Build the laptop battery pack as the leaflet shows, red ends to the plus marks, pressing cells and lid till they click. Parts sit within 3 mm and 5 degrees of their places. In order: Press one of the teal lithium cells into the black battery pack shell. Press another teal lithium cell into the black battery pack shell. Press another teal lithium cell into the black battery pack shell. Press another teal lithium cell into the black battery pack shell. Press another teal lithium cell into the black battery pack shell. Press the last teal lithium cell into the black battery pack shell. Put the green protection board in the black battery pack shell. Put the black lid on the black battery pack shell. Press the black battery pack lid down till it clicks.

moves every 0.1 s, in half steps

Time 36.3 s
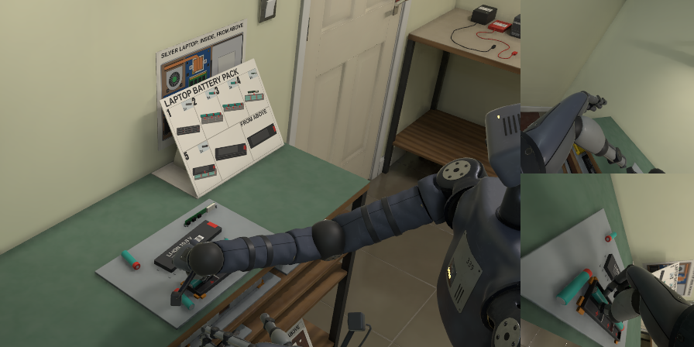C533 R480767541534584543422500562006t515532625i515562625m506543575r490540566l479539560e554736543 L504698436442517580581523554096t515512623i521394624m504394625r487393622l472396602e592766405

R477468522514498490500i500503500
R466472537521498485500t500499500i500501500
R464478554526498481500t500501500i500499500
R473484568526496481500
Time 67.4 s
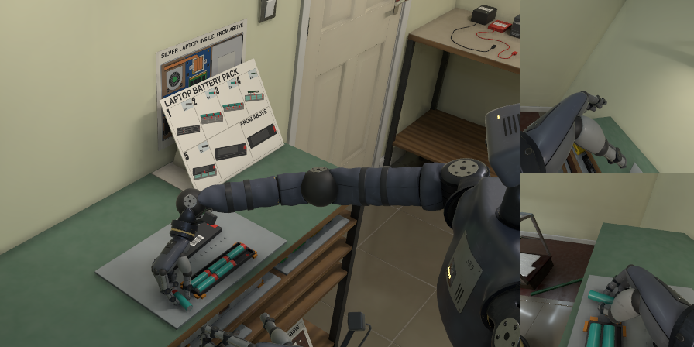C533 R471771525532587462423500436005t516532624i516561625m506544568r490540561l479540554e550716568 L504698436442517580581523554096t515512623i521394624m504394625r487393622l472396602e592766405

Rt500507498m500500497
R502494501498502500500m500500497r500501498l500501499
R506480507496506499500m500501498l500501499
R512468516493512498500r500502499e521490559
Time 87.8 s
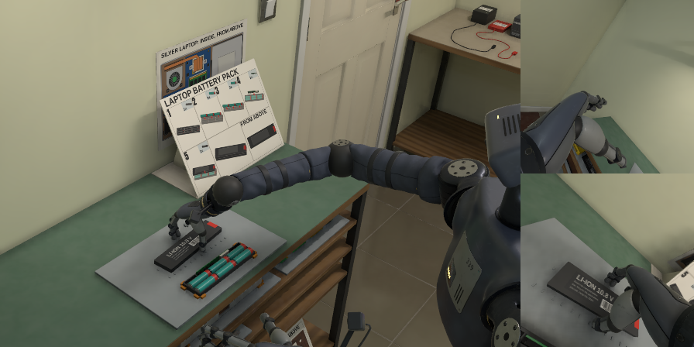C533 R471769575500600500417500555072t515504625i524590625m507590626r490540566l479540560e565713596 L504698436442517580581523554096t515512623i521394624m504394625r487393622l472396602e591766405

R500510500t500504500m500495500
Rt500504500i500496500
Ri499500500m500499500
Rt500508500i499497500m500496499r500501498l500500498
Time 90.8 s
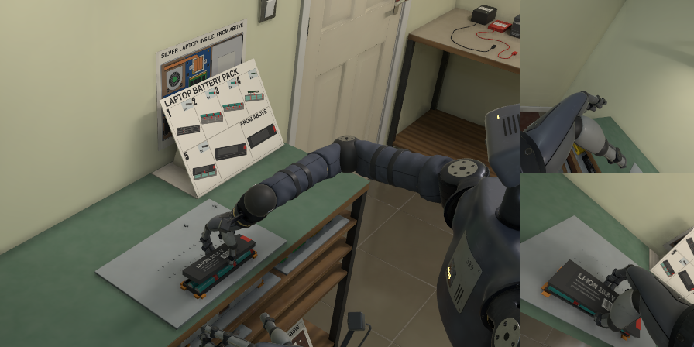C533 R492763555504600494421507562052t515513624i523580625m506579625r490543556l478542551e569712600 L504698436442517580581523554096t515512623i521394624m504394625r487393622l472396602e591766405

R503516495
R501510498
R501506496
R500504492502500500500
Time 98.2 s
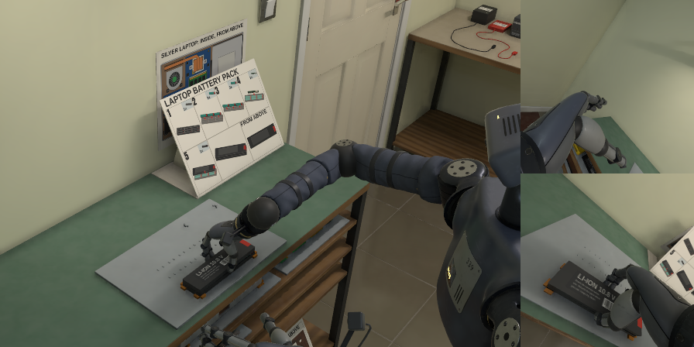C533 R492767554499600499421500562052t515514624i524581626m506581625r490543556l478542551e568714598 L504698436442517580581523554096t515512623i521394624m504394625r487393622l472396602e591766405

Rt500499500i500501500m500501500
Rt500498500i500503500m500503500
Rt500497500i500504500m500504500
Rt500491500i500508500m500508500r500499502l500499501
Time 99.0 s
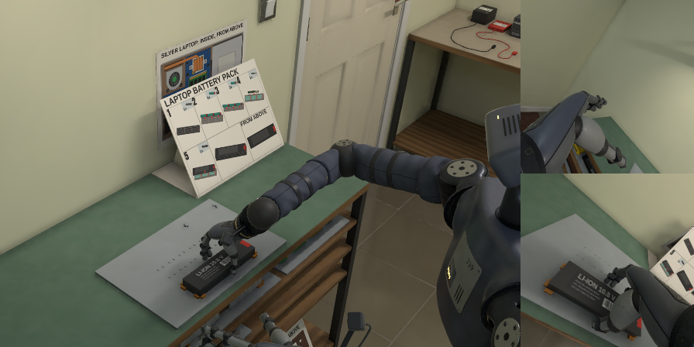C533 R492767554499600499421500562071t515504625i524589626m506589625r490540562l479539556e568714598 L504698436442517580581523554096t515512623i521394624m504394625r487393622l472396602e591766405

R502496500r500500502l501499504
R502492500t500501500r500500502
R500486502500500498500r500500502
R499478502496500493500r500500502l500500501
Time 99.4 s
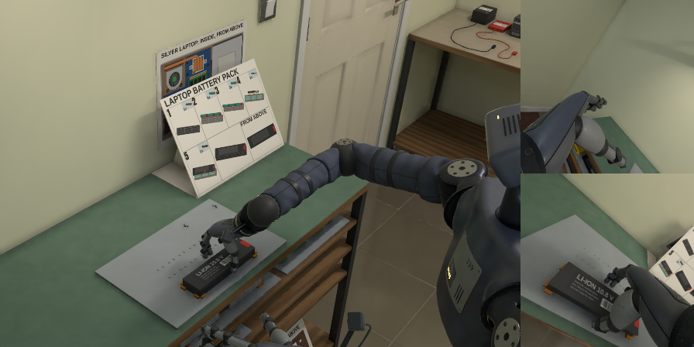C533 R493765554500600499422501562070t515504625i524589626m506589625r490540564l479539559e568714598 L504698436442517580581523554096t515512623i521394624m504394625r487393622l472396602e591766405

R498476500494500491500r500500502
R498484499
R500492500499500496500
hold
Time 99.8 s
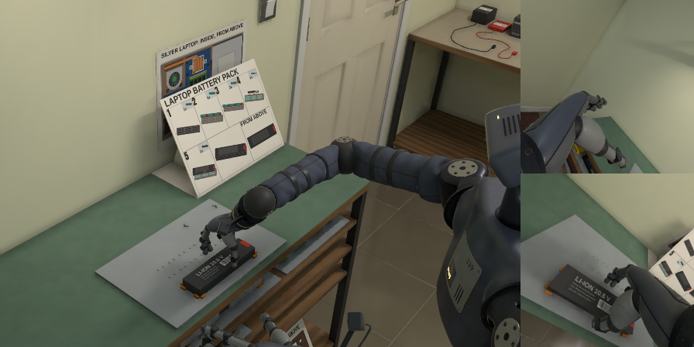C533 R492762554505600496422506562070t515504625i524589626m506589625r490540566l479539560e567712598 L504698436442517580581523554096t515512623i521394624m504394625r487393622l472396602e591766405

hold
hold
R507498496497500497500t500508500i500493500m500492500
R514496490494500493500t500511500i500489500m500488500
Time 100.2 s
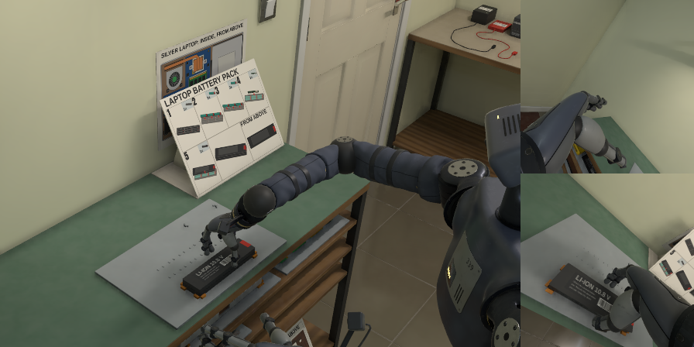C533 R494762553506600495422508562062t515508625i524585626m506585625r490540566l479539560e567712598 L504698436442517580581523554096t515512623i521394624m504394625r487393622l472396602e591766405

R516498488t500511500i500489500m500488500
R516504488t500510500i500488500m500488500
R511512493t500510500i500488500m500488500
R504516499t500509500i500494500m500495500
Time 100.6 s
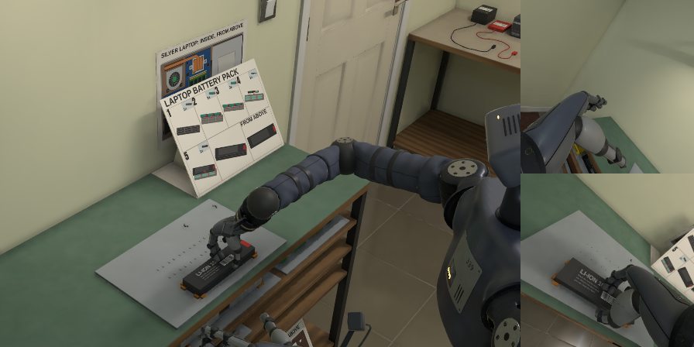C533 R496763551508599494422510562033t515521625i524570626m506569626r490540566l479539560e568713598 L504698436442517580581523554096t515512623i521394624m504394625r487393622l472396602e591766405

R500518500t500501500i500497500m500498500
R500518500t500504499i499495499m500496499r500500499
R501520498t500511497i499492498m500492498r500500498l500501498e497500497
R501524498t501518495i499489498m500490497r500500497l501500497
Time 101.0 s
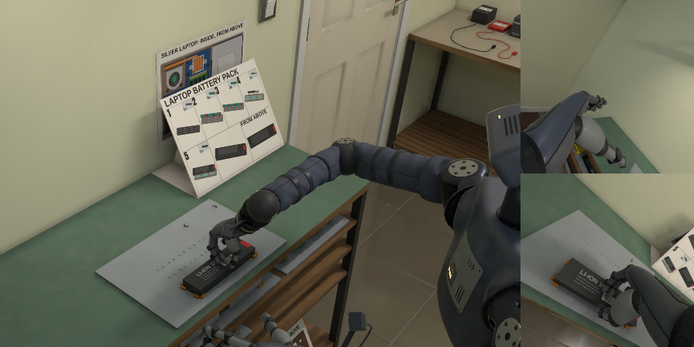C533 R495764552506600494422508562019t515530623i523566624m506563624r490540565l479539558e568713598 L504697436442517580581523554096t515512623i521394624m504394625r487393622l472396602e592766405

R503526497t501516495i499490498m500492497r500500497l501501497
R507528496t501510497r500500497l501501497
Rt499488504i501505502m500508503r500500502l500500502
Ri501507502r500500502l500500502
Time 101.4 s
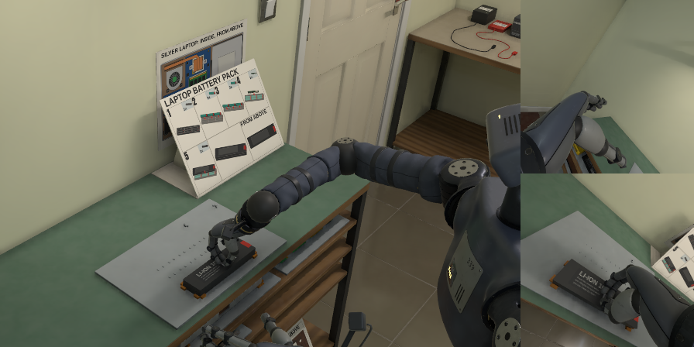C533 R495765552505600494422508562012t516535622i523562624m506562624r490540563l479540557e568713598 L504698436442517580581523554096t515512623i521394624m504394625r487393622l472396602e592766405

Ri502508503
Rr500500502l500500502
Ri502507502m500504501
R503530497m500503501
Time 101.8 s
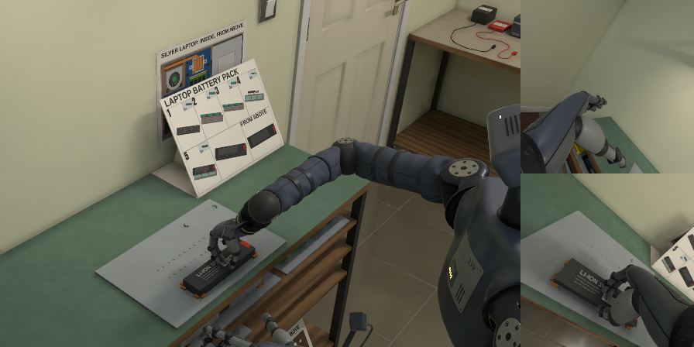C533 R496765552505600494422508562023t515527624i523564625m506565624r490540566l479539560e568713598 L504697436442517580581523554096t515512623i521394624m504394625r487393622l472396602e592766405

R503532497i502507502m500504501
Rm500504502
Ri502508503
R503532497498498492500
Rm501505502
R504530499t500496500i502514502m501509502
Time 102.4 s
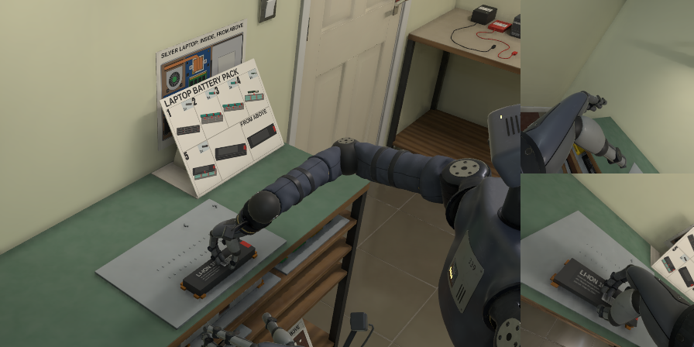C533 R496764552505600494422507562023t515527624i523564625m506566625r490540566l479539560e568713598 L505697436442517580581523554096t515512623i521394624m504394625r487393622l472396602e592766405

R504516501t500488500i502525501m501520501
R503498505495500497500t500480500i503535499m500530500
R499482523489504505500t500482500i502539497m500533499
R498470535482508513500m499523497
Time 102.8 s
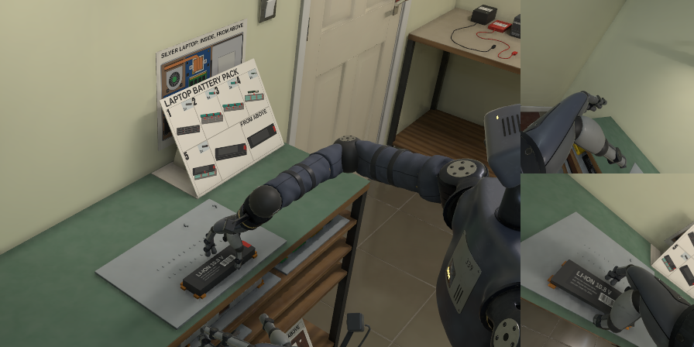C533 R496762554503599489423509563078t515507624i526602624m507598625r490540566l479539560e570713601 L503698436442517580581522554096t515512623i521394624m504394625r487393622l472396602e592766405

R502462541478510520500i498497500m500502499
R502466543477510524500i498486502m500490501
R500472543478510526500i499486502m500488502
R499476546477510524500
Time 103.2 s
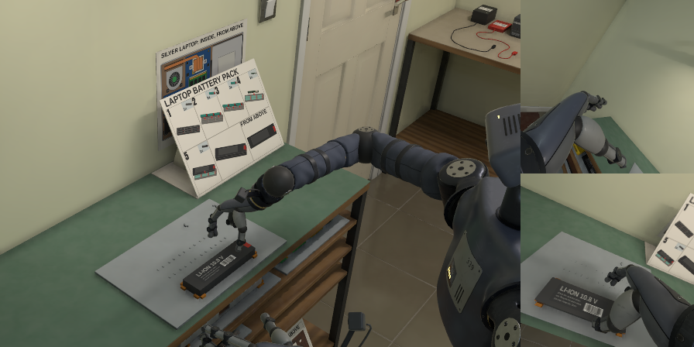C533 R495755563484595473426506567072t515504624i524591625m506592625r490540566l479539560e582711610 L504698436442517580581523554096t515512623i521394624m504394625r487393622l472396602e591766405

R499478546477510524500m500497500
R500480543479510526500
R502482543480510528500m500499500
R501482545480510528500
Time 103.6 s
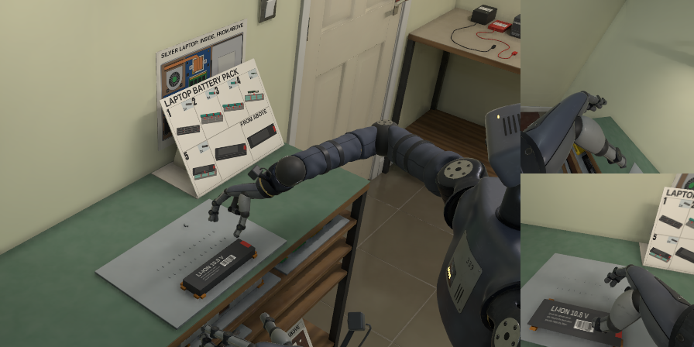C533 R494750572464585461431504572070t515504624i524590625m506590625r490540566l479539560e595709617 L504698436442517580581523554096t515512623i521394624m504394625r487393622l472396602e592766405

R500484543479508526500
R500486543479508526500
R500488541481508525500
R501488537483508525500
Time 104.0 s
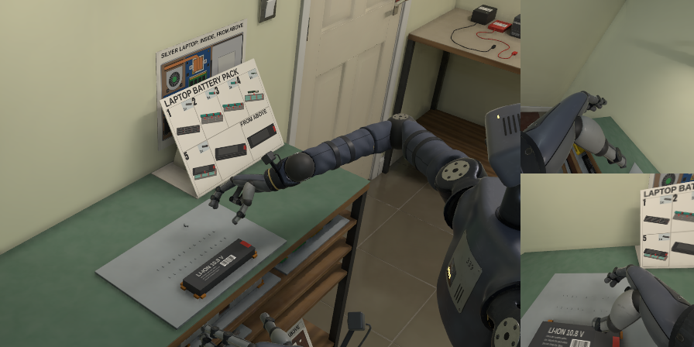C533 R494746580447570453434501575070t515504624i524590625m506589625r490540566l479539560e606706621 L504698436442517580581523554096t515512623i521394624m504394625r487393622l472396602e592766405

R499490529486506520500
R499494521491504515500
R499498513496502509500
R501500506497502505500
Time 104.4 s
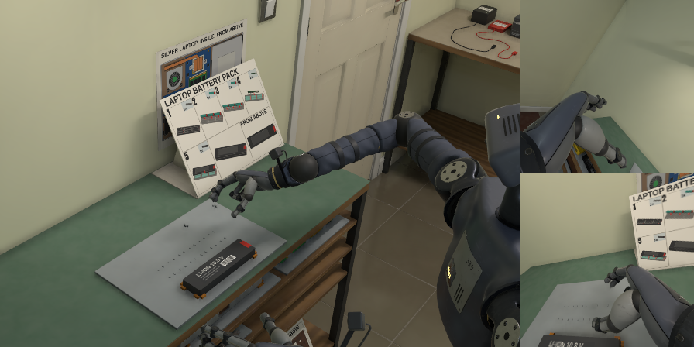C533 R493745584439562450436500577070t515504624i524590625m506589625r490540566l479539560e610704622 L504698436442517580581523554096t515512623i521394624m504394625r487393622l472396602e592766405

hold
hold
R500500500
hold
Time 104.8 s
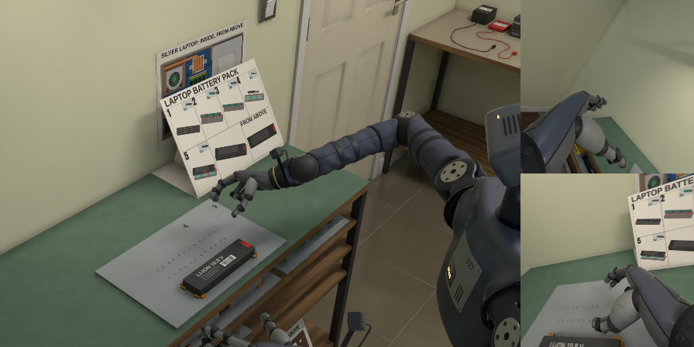C533 R493745584439561450437500577070t515504624i524590625m506589625r490540566l479539560e610704623 L504698436442517580581523554096t515512623i521394624m504394625r487393622l472396602e592766405

hold
hold
hold
hold
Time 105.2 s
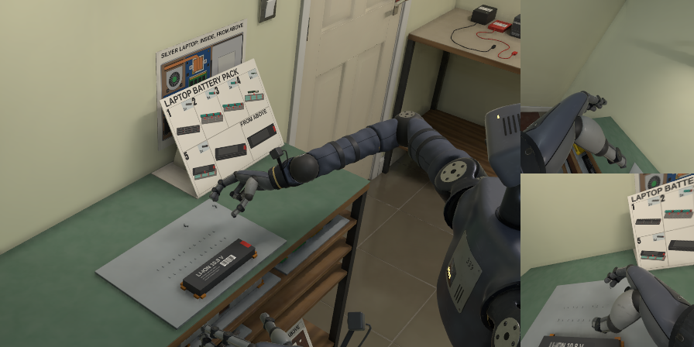C533 R493745584439561450437500577070t515504624i524590625m506589625r490540566l479539560e610704623 L504698436442517580581523554096t515512623i521394624m504394625r487393622l472396602e592766405

done
